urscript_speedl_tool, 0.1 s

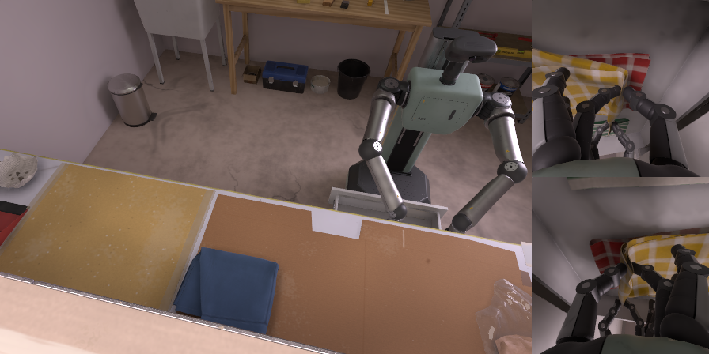R 616 1494 664, 20 96 -21, 21 17 96, 0, tips 0 1 143, 23 77 145, 0 19 146, -23 87 141. L 741 1493 633, -27 96 -11, -21 -17 -96, 0, tips 0 12 143, 23 -77 145, 0 -5 147, -23 -86 142. Base. Camera 1979, 0 79 61, 100 -1 0

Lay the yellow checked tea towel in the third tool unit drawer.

speedl(in_tool([0.000, 0.000, 0.000, 0.00, 0.00, 0.00]), a=5) # right
rq_move(255) # right
set_thumb([0.000, -0.094, 0.046]) # right
set_index([0.000, 0.064, -0.031]) # right
set_middle([0.000, 0.077, 0.052]) # right
set_ring([0.000, 0.010, -0.007]) # right
speedl(in_tool([0.000, 0.000, 0.000, 0.04, -0.01, 0.03]), a=5) # left
rq_move(255) # left
set_thumb([0.000, 0.069, 0.036]) # left
set_index([0.000, -0.060, -0.030]) # left
set_middle([0.000, -0.106, 0.076]) # left
set_ring([0.000, -0.043, -0.029]) # left
set_base([0.000, 0.000, 0.00])
